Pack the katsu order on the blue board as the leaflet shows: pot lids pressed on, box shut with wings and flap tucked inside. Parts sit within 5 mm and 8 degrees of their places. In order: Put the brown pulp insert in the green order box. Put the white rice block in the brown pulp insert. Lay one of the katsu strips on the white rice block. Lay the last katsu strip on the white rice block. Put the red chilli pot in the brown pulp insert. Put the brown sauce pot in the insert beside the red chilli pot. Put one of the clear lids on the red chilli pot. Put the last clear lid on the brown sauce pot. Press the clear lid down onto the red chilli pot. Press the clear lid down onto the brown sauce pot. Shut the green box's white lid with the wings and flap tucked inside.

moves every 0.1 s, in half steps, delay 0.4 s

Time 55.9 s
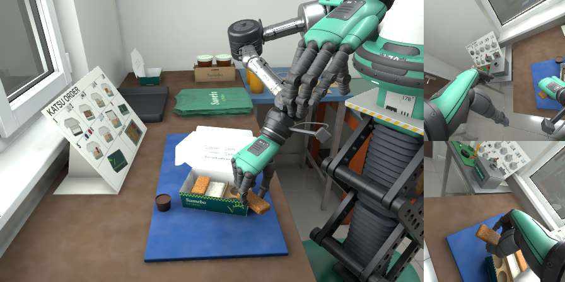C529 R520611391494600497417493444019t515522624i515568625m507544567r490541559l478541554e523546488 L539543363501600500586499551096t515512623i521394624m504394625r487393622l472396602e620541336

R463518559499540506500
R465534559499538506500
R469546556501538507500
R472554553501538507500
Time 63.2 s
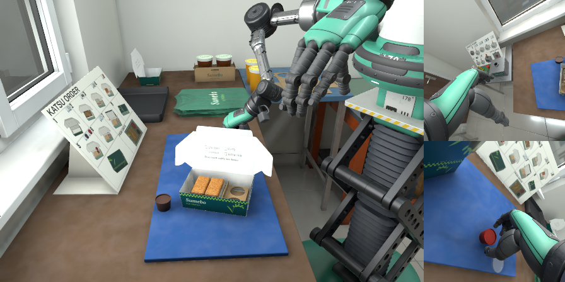C529 R516630481503598517401501512034t515513624i515581626m506543574r490540566l479539559e542542546 L539543363500600500586499551096t515512623i521394624m504394625r487393622l472396602e620540336

Rt500506500i500495500
Rt500505500i500494500
Rt500504500i500494500
Rt500504500i500494500
Rt500504500i500494500
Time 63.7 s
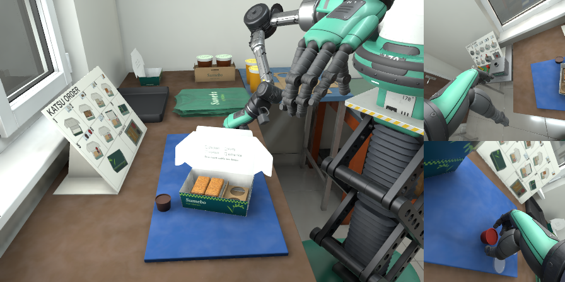C529 R516630481503598517401501512030t515516624i515578626m506543574r490540566l479539559e541543546 L539543363500600500586499551096t515512623i521394624m504394625r487393622l472396602e620540336

Rt500502499i500496499
Rt501505499i501494499m500500498r500500497l500501498
Rm500500497l501500497
Rt500507499i500493499r500500497l501500497
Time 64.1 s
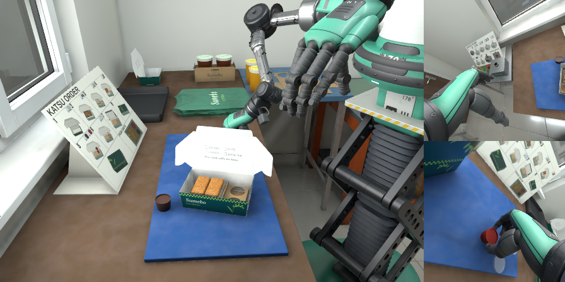C529 R516630481503598517401501512022t515520625i515572626m506543574r490540566l479539559e541543546 L539543363500600500586499551096t515512623i521394624m504394625r487393622l472396602e620540336

Rm500500497r500500497l500500498
Rm500500497r500500497l500501498
R500496500
R500484500i501494499m500500497r500501498l500501499
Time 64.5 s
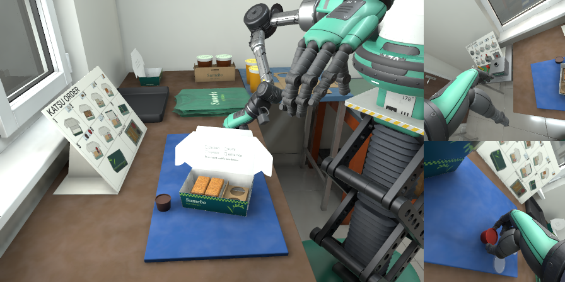C529 R516630481503598517401501512021t515520624i516571626m506543572r490540564l479539557e541543546 L539543363500600500586499551096t515512623i521394624m504394625r487393622l472396602e620540336

R500468500
R498446499501496498500
R497426496501490498500
R497408489501486498500
